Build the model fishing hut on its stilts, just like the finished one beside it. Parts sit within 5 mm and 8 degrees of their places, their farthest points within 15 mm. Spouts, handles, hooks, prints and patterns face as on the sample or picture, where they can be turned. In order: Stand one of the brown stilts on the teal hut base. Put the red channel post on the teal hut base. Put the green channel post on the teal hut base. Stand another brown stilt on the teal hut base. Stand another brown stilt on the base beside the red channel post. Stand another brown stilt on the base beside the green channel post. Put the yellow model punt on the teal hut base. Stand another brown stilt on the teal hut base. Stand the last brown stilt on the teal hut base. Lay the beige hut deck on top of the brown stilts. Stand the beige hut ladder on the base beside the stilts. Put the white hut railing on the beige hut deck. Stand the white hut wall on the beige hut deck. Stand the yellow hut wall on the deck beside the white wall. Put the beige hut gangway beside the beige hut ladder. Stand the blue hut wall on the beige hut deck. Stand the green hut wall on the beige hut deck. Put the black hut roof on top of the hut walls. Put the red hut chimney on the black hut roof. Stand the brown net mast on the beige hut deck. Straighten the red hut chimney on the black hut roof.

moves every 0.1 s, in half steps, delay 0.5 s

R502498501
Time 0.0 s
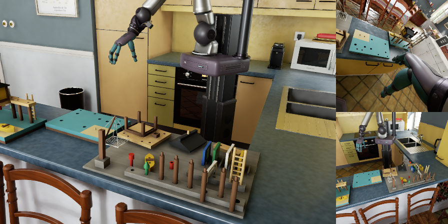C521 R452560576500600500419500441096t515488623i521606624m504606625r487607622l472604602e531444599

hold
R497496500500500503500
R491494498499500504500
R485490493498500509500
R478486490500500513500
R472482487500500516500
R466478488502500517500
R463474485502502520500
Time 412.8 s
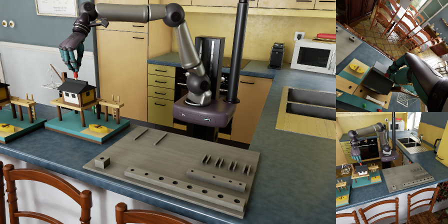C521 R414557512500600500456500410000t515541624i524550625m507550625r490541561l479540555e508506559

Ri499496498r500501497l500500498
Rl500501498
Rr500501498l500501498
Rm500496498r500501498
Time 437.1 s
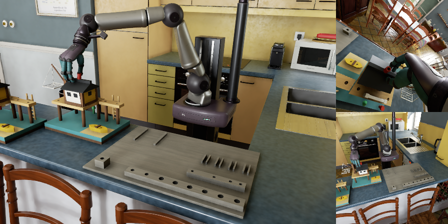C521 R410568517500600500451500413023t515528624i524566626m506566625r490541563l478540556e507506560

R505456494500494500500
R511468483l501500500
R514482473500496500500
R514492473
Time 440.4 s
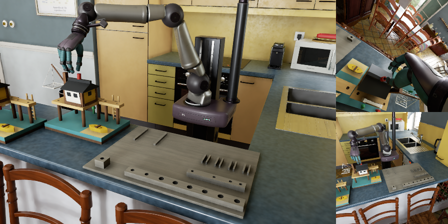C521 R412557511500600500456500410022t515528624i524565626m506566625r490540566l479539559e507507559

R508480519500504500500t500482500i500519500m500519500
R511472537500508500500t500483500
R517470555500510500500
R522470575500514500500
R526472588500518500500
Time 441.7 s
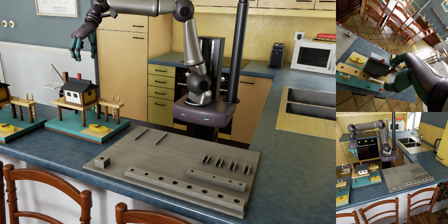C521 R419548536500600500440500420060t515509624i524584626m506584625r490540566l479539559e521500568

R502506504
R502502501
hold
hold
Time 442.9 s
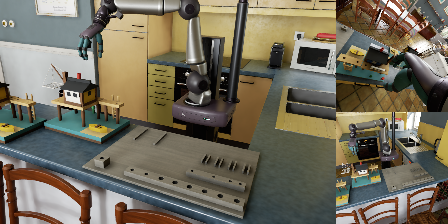C521 R422550546500600500435500424060t515509624i524584626m506584625r490540566l479539559e525499570

hold
hold
hold
hold
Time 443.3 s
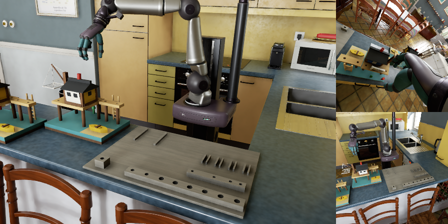C521 R422550546500600500435500424060t515509624i524584626m506584625r490540566l479539559e525499570

done
